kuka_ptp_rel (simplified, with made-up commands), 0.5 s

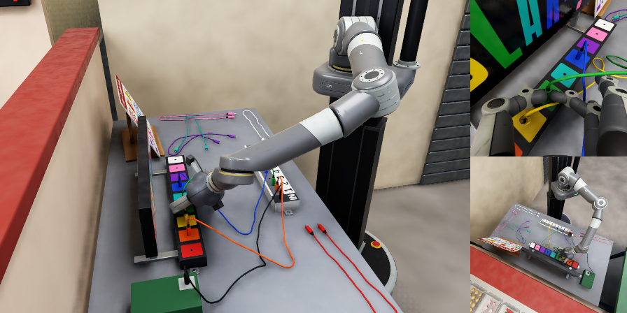R joints -31 97 -68 77 26 52 159, 653 -272 860, -9 -73 -68, -99 15 -4, 4, tips 0 -15 159, 30 95 176, 0 12 161, -30 95 176. Torso joints 879. Base. Camera 1370 367 1535, -74 -47 -48, -53 85 -1

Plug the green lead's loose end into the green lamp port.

PTP_REL {A1 0.14, A2 0.49, A3 0.08, A4 -0.48, A5 0.11, A6 0.00, A7 0.35}
GRIP(0.0)
